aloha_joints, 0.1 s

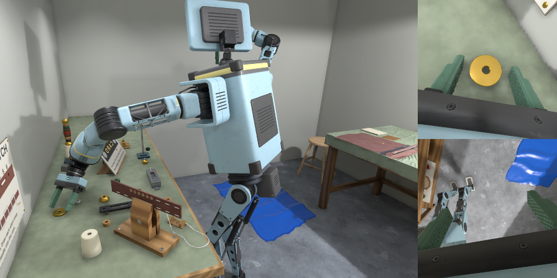R joints 20 131 20 96 135 -105 18, 325 -426 542, 0 0 -100, 0 -100 0, 110. L joints 94 59 -120 73 57 -79 -44, 417 643 28, -19 68 -70, 97 26 -1, 66. Torso joints 482. Base. Camera -532 1085 625, 50 -80 -33, -84 -54 2
[1.646, 1.032, -2.101, 1.271, 1.000, -1.374, -0.770, 0.60, 0.357, 2.280, 0.351, 1.677, 2.355, -1.836, 0.319, 1.00, 0.482, 0.000, 0.000, 0.000]

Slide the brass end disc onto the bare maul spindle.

[1.633, 1.028, -2.100, 1.254, 0.999, -1.355, -0.770, 0.60, 0.359, 2.280, 0.351, 1.678, 2.355, -1.837, 0.320, 1.00, 0.482, 0.000, 0.000, 0.000]
